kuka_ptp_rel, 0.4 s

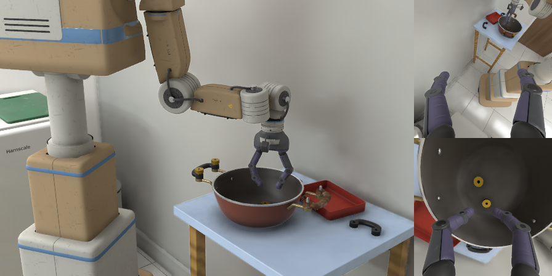R joints 6 1 91 93 -63 -99 -116, 99 -545 883, -4 1 -100, 4 100 0, 34, tips 0 -26 146, 0 25 147. L joints 55 36 -44 101 -81 10 152, 360 97 1158, -9 -74 -66, -98 -5 19, 126, tips 0 75 146, 0 -74 147. Torso joints 701. Base. Camera -1151 -808 1459, 89 31 -33, 33 -94 -1

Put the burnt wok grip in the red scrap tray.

R: PTP_REL {A1 1.56, A2 12.12, A3 -0.73, A4 -5.67, A5 7.24, A6 -12.45, A7 -1.73}
L: PTP_REL {A1 -0.13, A2 0.10, A3 0.11, A4 0.40, A5 0.03, A6 -0.06, A7 0.21}
